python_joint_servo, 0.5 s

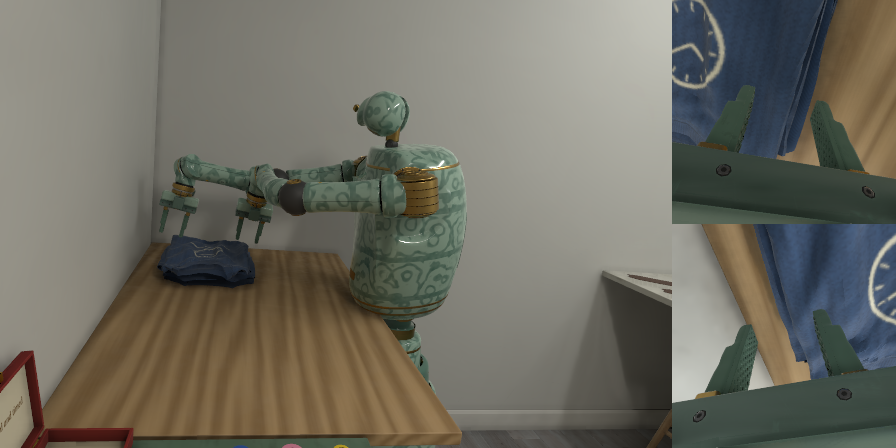R joints 83 16 -48 40 87 -106 -41, 700 -233 923, 19 10 -98, -98 2 -19, 50. L joints 88 -20 -84 61 100 -99 22, 463 -209 925, 14 -18 -97, -99 -2 -14, 50. Torso joints 289. Base. Camera 522 1441 1319, -20 -96 -19, -98 18 11
right.servo_j([1.442, 0.273, -0.840, 0.699, 1.514, -1.845, -0.716])
right.gripper.move(0.050)
left.servo_j([1.537, -0.350, -1.460, 1.073, 1.737, -1.726, 0.377])
left.gripper.move(0.050)
torso.move(0.289)
base.move(0.000, 0.000, 0.000)

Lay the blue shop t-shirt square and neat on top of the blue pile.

right.servo_j([1.452, 0.228, -0.848, 0.581, 1.468, -1.760, -0.794])
right.gripper.move(0.034)
left.servo_j([1.503, -0.347, -1.474, 1.073, 1.705, -1.695, 0.365])
left.gripper.move(0.034)
